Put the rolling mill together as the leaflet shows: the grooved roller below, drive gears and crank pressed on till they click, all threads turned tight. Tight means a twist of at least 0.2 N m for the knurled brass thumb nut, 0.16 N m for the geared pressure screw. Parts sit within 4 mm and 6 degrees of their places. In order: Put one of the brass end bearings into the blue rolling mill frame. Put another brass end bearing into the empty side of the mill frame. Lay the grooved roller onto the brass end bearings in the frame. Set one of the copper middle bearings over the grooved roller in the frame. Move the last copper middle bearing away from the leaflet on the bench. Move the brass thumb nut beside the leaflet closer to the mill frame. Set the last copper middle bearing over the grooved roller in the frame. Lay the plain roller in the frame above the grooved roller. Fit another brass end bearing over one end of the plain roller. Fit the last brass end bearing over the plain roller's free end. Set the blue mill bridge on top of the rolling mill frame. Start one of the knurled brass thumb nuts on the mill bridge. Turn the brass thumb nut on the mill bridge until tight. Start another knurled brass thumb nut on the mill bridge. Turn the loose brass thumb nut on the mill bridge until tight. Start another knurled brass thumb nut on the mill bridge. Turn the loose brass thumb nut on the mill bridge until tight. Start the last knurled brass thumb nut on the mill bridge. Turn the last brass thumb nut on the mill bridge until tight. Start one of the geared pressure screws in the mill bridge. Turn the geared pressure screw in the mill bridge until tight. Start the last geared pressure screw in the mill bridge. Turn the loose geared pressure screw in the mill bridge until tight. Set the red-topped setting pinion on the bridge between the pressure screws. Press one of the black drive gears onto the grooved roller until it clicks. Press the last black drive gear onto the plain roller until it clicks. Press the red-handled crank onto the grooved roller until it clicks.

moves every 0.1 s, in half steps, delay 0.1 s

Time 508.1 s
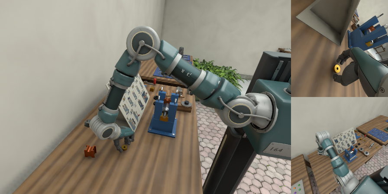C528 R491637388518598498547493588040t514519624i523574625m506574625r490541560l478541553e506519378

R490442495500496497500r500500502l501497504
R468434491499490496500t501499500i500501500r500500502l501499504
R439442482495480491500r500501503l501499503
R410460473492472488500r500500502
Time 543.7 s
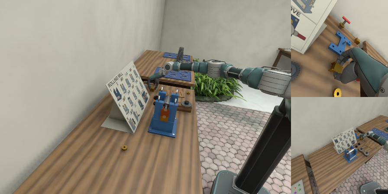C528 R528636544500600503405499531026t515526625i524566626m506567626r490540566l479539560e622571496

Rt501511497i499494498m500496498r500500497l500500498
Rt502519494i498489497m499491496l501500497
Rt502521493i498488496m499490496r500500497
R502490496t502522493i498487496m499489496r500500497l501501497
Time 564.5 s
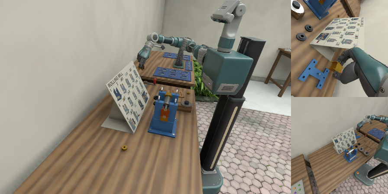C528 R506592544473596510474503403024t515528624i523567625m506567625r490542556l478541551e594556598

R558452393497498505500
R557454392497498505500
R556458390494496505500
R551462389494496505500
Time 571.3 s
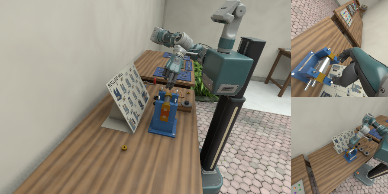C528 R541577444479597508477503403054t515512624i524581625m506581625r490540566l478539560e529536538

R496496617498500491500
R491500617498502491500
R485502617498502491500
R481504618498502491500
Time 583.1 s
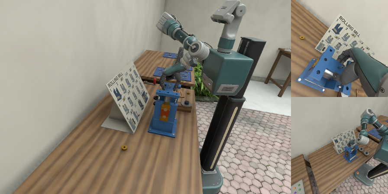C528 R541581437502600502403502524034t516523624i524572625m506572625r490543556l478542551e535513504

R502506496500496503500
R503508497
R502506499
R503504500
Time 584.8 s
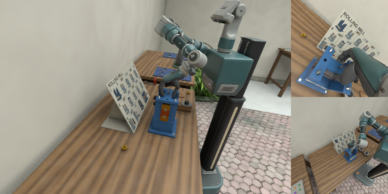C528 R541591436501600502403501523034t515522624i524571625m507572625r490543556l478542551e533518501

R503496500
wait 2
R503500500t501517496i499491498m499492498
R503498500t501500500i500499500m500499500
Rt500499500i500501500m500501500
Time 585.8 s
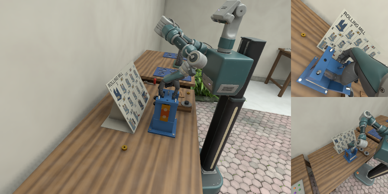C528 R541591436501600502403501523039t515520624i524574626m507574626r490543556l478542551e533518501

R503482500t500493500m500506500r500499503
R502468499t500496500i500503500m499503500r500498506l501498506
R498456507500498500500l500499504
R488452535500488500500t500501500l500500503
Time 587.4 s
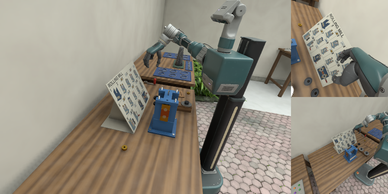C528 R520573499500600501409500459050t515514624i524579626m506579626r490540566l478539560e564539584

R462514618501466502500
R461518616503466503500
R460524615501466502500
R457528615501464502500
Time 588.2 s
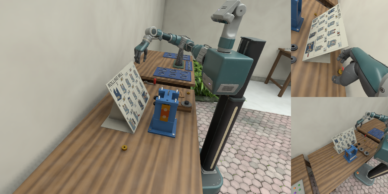C528 R501584545500600499439499421050t515514624i524579626m506579626r490540566l478539560e587554596

R406562542504472502500e423488472
R402564519504474502500
R402568500504476502500
R407568475501480502500
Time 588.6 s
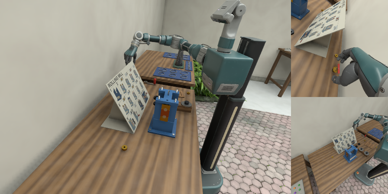C528 R481597553500600499456500410050t515514624i524579626m506579626r490540566l478539560e571553591

R413562452501482502500
R427554423501488502500e413518430
R441548405503492503500e428514436
R457544405e440516444
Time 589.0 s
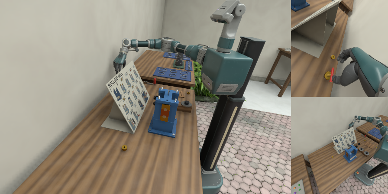C528 R464609542500600500466500406050t515514624i524579626m506579626r490540566l478539560e551556577

R466546415500496503500e448522447
R476550433
R485554449
R494550466
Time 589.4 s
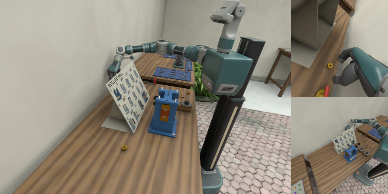C528 R457620526500600500468499405050t515514624i524579626m506579626r490540566l478539560e541560567

R497544476
R499526487
hold
R503498497
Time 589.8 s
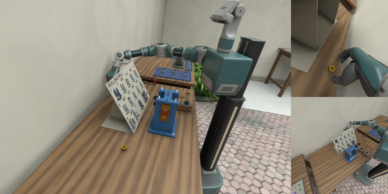C528 R456627522499600499468499405050t515514624i524579626m506579626r490540566l478539560e539564564

hold
hold
hold
R503516495502500499500t500501500i500499500m500499500
R503534492t500506500i499497500m500497499r500500499l500500499
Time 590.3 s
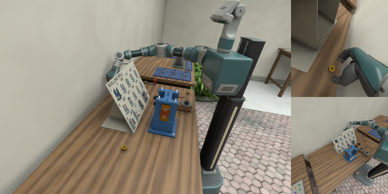C528 R456627522499600500468499405050t515514624i524579626m506579626r490540566l478539560e539564564

R505542490t500502500r500501500l501500500
R503536495t500504500
R505532496t501509498i500495499m500494499r500501498l500501498
R503528497500498500500t500502499i500498499m500499500r500499500l500501500
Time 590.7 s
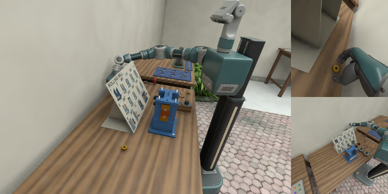C528 R456635521500600500468500405043t515518625i523577626m506577625r490541566l479539560e538568562

R503516497t500499500i500499500r500500501
Rl500500501
hold
hold
hold
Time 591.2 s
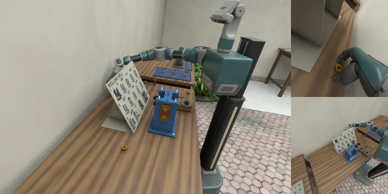C528 R456639521500600500469500405041t515519624i523575625m506576625r490541566l478540559e538570561

Rt500503500i500497500m500498500
Rt500509500i500492500m500492500
Rt500512500i500488500m500489500
Rt500510500i500490500m500489500
Rt500503500i500498500m500499500r500500499
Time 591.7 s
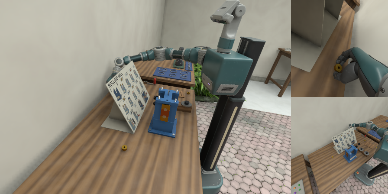C528 R456639521500600500469500405023t515528624i523566626m506567625r490541566l478540559e538570561

Rt501508498i500497499m500498499r500500497l501500498
Rt501515495i499495497m500496497
Ri499493497m500493497r500500497l501500497
Rt501514495i499491497m500491497r500500497
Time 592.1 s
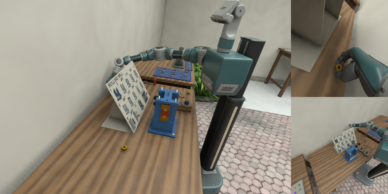C528 R456639521500600500469500405018t516532624i523564625m506566624r490540564l479540557e538570561

R503490497t500513496i499491498r500500497l500500498
R503478497r500500497l500500498e497484500
R502462499r500500497l500500498
R501450502
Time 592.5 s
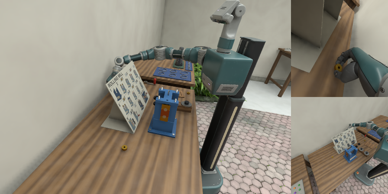C528 R456635521500600500469500405018t515531624i524563625m506565625r490540560l479540555e538567562

R505438512i499493498r500501497l500501498
R507428523
R513420542500502500500
R519418555t501515495r500501498l500501498
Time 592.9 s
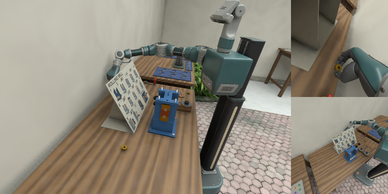C528 R457624524500600500469500405018t515531624i524563625m506565625r490541558l478541553e539563564

R529426573500502500500e533468540
R536440580500504500500
R541450586r499502499
R545454585500504497500
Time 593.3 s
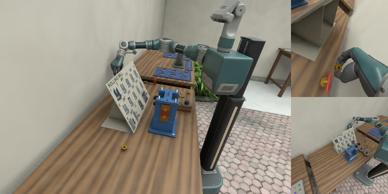C528 R463610540500600500467500406018t515531624i524563625m506565625r490542556l478541551e547557573

R551450580502506499500
R562448571500510500500e563478548
R576446556500516500500e581480554
R583446544499520498500
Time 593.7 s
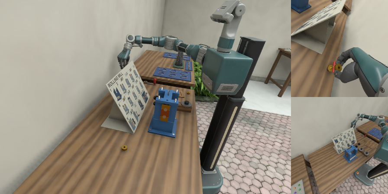C528 R473600556500600500462500408018t515531624i524563625m506565625r490543556l478542551e558554583

R583450531500522500500
R575454525500520500500
R561464518500514500500
R543474513499510498500
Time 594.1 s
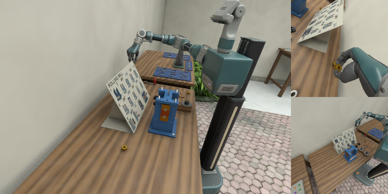C528 R489591563499600500449500414018t515531624i524563625m506565625r490543556l478542551e577553593

R524486506
hold
hold
hold
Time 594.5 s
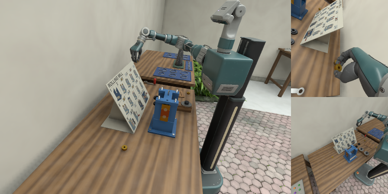C528 R493588564500600500446500416018t515531624i524563625m506565625r490543556l478542551e583554595

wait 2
R503488497e500488500
R502474499e500472500
R503456497e500458500
R503446497e497454500
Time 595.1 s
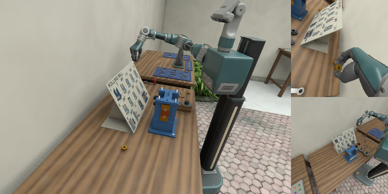C528 R493586564500600500446500416018t515531624i524563625m506565625r490543556l478542551e583551595

R503442497e497452500
R502446499e497452500
R502450499e499452498
R502456499e500456500
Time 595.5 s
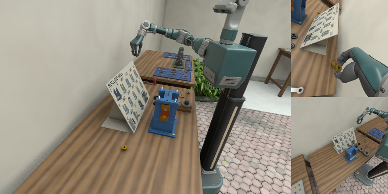C528 R493575564500600500446500416018t515531624i524563625m506565625r490543556l478542551e583541595

R503464497e500458500
R503478497e500470500
hold
hold
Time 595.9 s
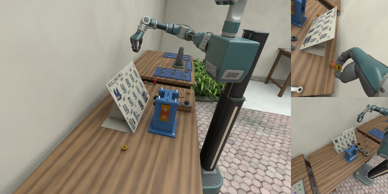C528 R493568564500600500446500416018t515531624i524563625m506565625r490543556l478542551e583533595

hold
hold
hold
B498503498
B495511494
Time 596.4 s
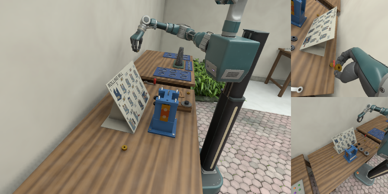C528 R493568564500600500446500416018t515531624i524563625m506565625r490543556l478542551e583533595

B490522488
B486533482
B482543477
B478551472
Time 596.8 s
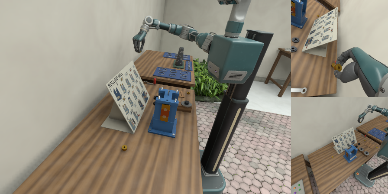C528 R502568560500600500443500418018t515531624i524563625m506565625r490543556l478542551e595533585

B476557469
B474561466
B474564465
B473566464
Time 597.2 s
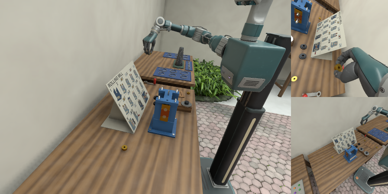C528 R519568550500600500437500422018t515531624i524563625m506565625r490543556l478542551e612533570

B473565464
B474562466
B476557468
B479551472
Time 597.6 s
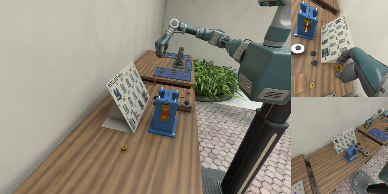C528 R540568534500600500429500429018t515531624i524563625m506565625r490543556l478542551e634533545

B482543476
B485534481
B489524486
B494514492
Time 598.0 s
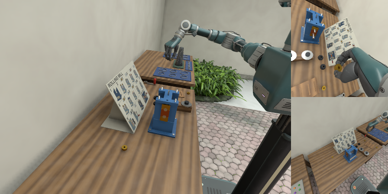C528 R555568521500600500424500435018t515531624i524563625m506565625r490543556l478542551e650533524

hold
R499500498
hold
hold
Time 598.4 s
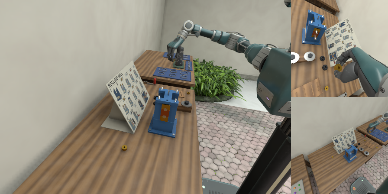C528 R556568521500600500423500436018t515531624i524563625m506565625r490543556l478542551e651533523

hold
hold
hold
hold
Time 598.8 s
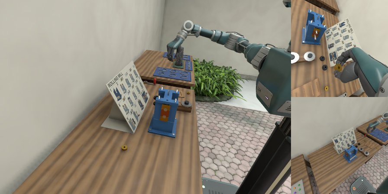C528 R556568520500600500424500436018t515531624i524563625m506565625r490543556l478542551e651533523

R488502508522492510500
R473504515544484520500
R459498520563476527500
R450492522572472530500
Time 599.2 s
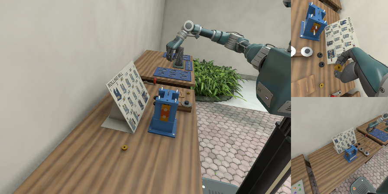C528 R552569523491598519428506431018t515531624i524563625m506565625r490543556l478542551e651533523

R443478520576468535500
R442466516576466535500
R440450507576464535500
R439440497574464533500
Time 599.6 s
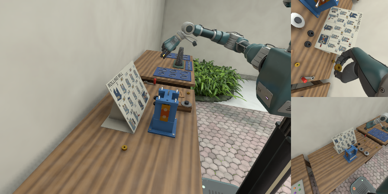C528 R541564529465576555439526425018t515531624i524563625m506565625r490543556l478542551e650533523

R440432486573464535500
R444426475573464535500
R447422461573464535500e490490498
R451418450571464533500e489490499
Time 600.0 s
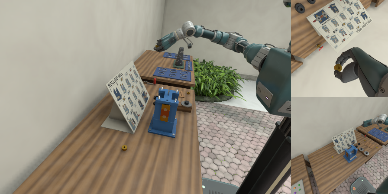C528 R527550528435530570448550431018t515531624i524563625m506565625r490543556l478542551e648533523

R456416437571464533500
R462420429570464532500
R470422420567464531500
R477426413565466531500
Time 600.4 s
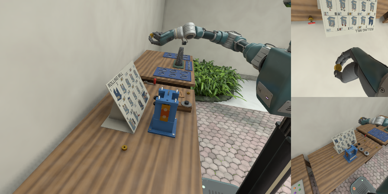C528 R517531516418480554449569449018t515531624i524563625m506565625r490543556l478542551e645531523

R484432405565466531500
R490440400565466531500
R499448395565468531500
R504454393562468531500
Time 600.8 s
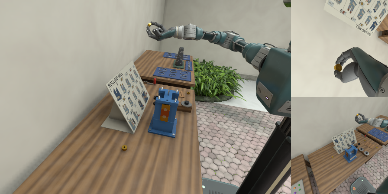C528 R513516497418445516443576470018t515531624i524563625m506565625r490543556l478542551e641531522

R512462389562468531500
R516468388563470533500t501514496i499494498m499491496
R523480387561470534500
R526488387561468534500
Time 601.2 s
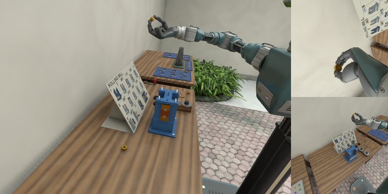C528 R515507470436431466429570491018t516531624i524563625m506565624r490543556l478542551e635533522

R532498387561468534500
R536506389563470535500
R540518391563470535500
R543526394564468537500
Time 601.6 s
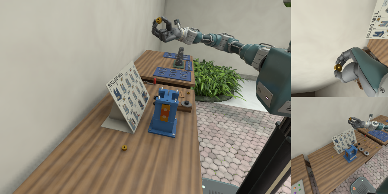C528 R523507446464443426414552501017t516531624i524563625m505565624r490543556l478542551e630536521

R545538400565468538500
R545550405568468539500
R546560412568466539500
R544570422570466540500
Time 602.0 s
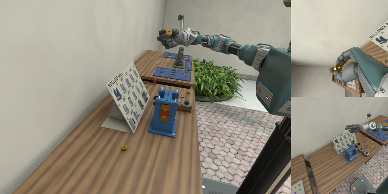C528 R531516428491473404405530500017t516531624i524563625m505565624r490543556l478542551e625537519

R538580435570466540500e468492488
R532586445571466542500e468484488
R525592459571466542500
R519594470571466542500
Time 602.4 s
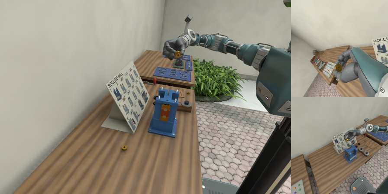C528 R540534414515523404401505485017t516531624i524563625m505565624r490543556l478542551e618535517

R508594485571468539500
R499596496573470538500e464472481
R487594509574472539500e461470476
R477588520573472538500e462470475
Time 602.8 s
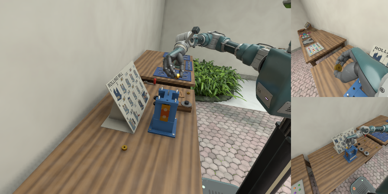C528 R542558412520576438409490459017t516531624i524563625m505565624r490543556l478542551e608530512

R468580530565476531500
R462570536555482526500
R465552533540488518500
R473538524529494512500t499515496
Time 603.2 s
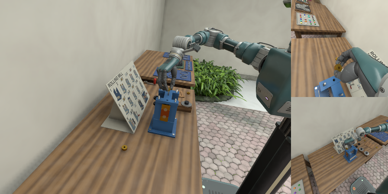C528 R535574419509596474418492443017t516531624i524563625m505565624r490543556l478542551e603527508

R486520512
R497506503505498503500
hold
R502498496500500500500
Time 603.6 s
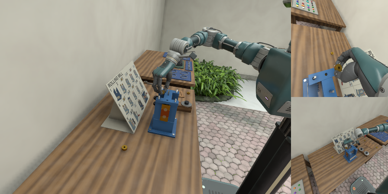C528 R531579423505599487421496439018t515531624i524562625m505565624r490543556l478542551e601526506

hold
R497502497507498502500
R494506500517496504500
R492508499521496506500
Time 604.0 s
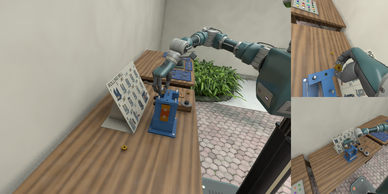C528 R531579423504599488421496439018t515531624i524562625m505565624r490543556l478542551e600526506

R492508499521496506500
R496510498t500515495m501492497
R499510498
R503510497
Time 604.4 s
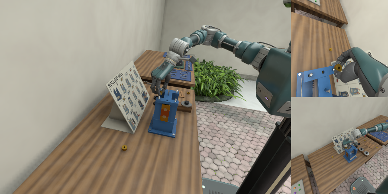C528 R529581424501600501423502436018t515531624i524562625m506565624r490543556l478542551e597524503

R502508499
R502506496
R502506496
R502504496
